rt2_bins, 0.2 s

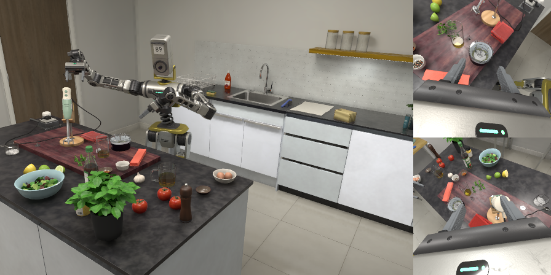R 466 -418 421, 69 36 -63, 47 -89 0, 78. L 495 42 258, 11 -76 -64, -99 -15 0, 71. Base. Camera 2198 851 831, -91 -22 -36, -25 97 3

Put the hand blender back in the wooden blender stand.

0 117 156 130 128 128 128 74 128 128 128 128 128 128 89 128 128 128
